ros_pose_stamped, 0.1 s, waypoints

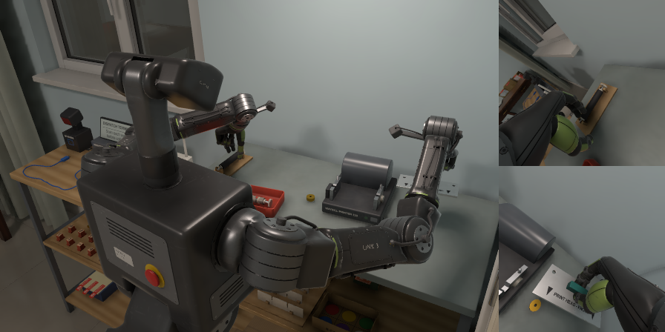R 687 -264 133, 0 -1 -100, 98 18 0, 8, tips 15 35 124, 25 57 126, 9 58 125, -10 40 60, -19 35 60. L 566 317 102, -2 1 -100, -37 -93 0, 42, tips 15 -18 124, 23 -75 125, 6 -75 125, -10 -40 66, -22 -40 59. Base. Camera -386 -548 814, 65 56 -51, 62 -79 -6
right_pose: {position: {x: 0.6872, y: -0.2643, z: 0.1327}, orientation: {x: 0.640, y: 0.769, z: -0.001, w: 0.003}}
right_gripper: {position: 0.0080}
right_thumb: {thumb_x: 0.0153, thumb_y: 0.0347, thumb_z: 0.1240}
right_index: {index_x: 0.0247, index_y: 0.0575, index_z: 0.1257}
right_middle: {middle_x: 0.0090, middle_y: 0.0579, middle_z: 0.1254}
right_ring: {ring_x: -0.0098, ring_y: 0.0404, ring_z: 0.0596}
right_little: {little_x: -0.0188, little_y: 0.0351, little_z: 0.0601}
left_pose: {position: {x: 0.5664, y: 0.3167, z: 0.1024}, orientation: {x: -0.982, y: 0.187, z: 0.012, w: 0.003}}
left_gripper: {position: 0.0419}
left_thumb: {thumb_x: 0.0148, thumb_y: -0.0183, thumb_z: 0.1239}
left_index: {index_x: 0.0234, index_y: -0.0753, index_z: 0.1250}
left_middle: {middle_x: 0.0064, middle_y: -0.0751, middle_z: 0.1250}
left_ring: {ring_x: -0.0098, ring_y: -0.0402, ring_z: 0.0660}
left_little: {little_x: -0.0218, little_y: -0.0395, little_z: 0.0593}
base: {forward: 0.0000, left: 0.0000, turn_left: 0.000}

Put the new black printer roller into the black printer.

right_pose: {position: {x: 0.6869, y: -0.2648, z: 0.1333}, orientation: {x: 0.640, y: 0.769, z: -0.001, w: 0.003}}
right_gripper: {position: 0.0000}
right_thumb: {thumb_x: 0.0190, thumb_y: 0.0629, thumb_z: 0.1112}
right_index: {index_x: 0.0213, index_y: 0.0435, index_z: 0.1202}
right_middle: {middle_x: 0.0056, middle_y: 0.0425, middle_z: 0.1176}
right_ring: {ring_x: -0.0100, ring_y: 0.0405, ring_z: 0.0591}
right_little: {little_x: -0.0182, little_y: 0.0358, little_z: 0.0600}
left_pose: {position: {x: 0.5851, y: 0.3407, z: 0.1021}, orientation: {x: -0.994, y: 0.106, z: 0.008, w: 0.017}}
left_gripper: {position: 0.0418}
left_thumb: {thumb_x: 0.0147, thumb_y: -0.0178, thumb_z: 0.1239}
left_index: {index_x: 0.0235, index_y: -0.0755, index_z: 0.1252}
left_middle: {middle_x: 0.0064, middle_y: -0.0750, middle_z: 0.1251}
left_ring: {ring_x: -0.0098, ring_y: -0.0401, ring_z: 0.0662}
left_little: {little_x: -0.0216, little_y: -0.0396, little_z: 0.0596}
base: {forward: 0.0000, left: -0.0001, turn_left: 0.000}
